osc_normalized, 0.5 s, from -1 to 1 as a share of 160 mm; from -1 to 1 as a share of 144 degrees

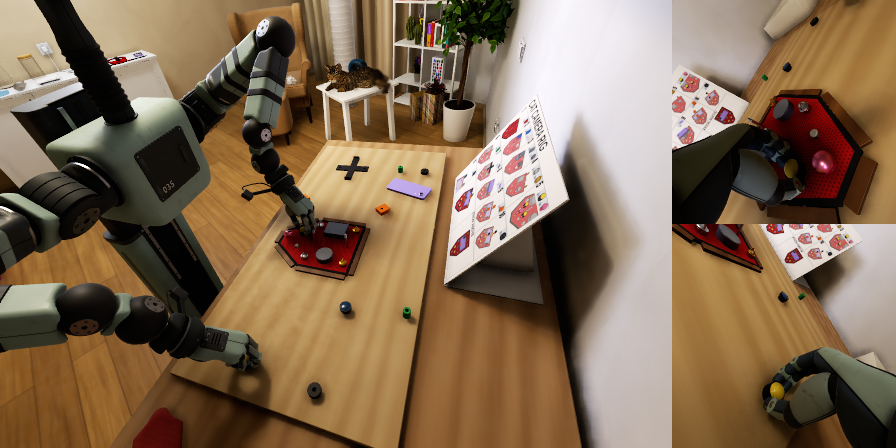R 427 -292 28, -1 0 -100, 94 34 -1, 16, tips 13 26 104, 19 55 105, 5 54 104, -8 36 47. L 398 66 33, 1 -1 -100, -94 34 -2, 21, tips 12 -22 104, 20 -56 106, 5 -55 105, -9 -36 47. Base. Camera 743 -467 590, -32 68 -66, 94 33 -11

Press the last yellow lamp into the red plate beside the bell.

[-0.002, 0.014, 0.045, 0.000, 0.000, 0.000, 0.97, 0.000, 0.000, 0.000, 0.000, 0.000, 0.000, 0.000, 0.000, 0.000, 0.000, 0.000, 0.000, 0.006, 0.002, 0.073, 0.000, 0.000, 0.000, 0.22, 0.000, 0.028, 0.004, -0.005, -0.036, 0.001, 0.007, -0.038, 0.007, 0.000, 0.011, 0.050, 0.000, 0.000, 0.000]
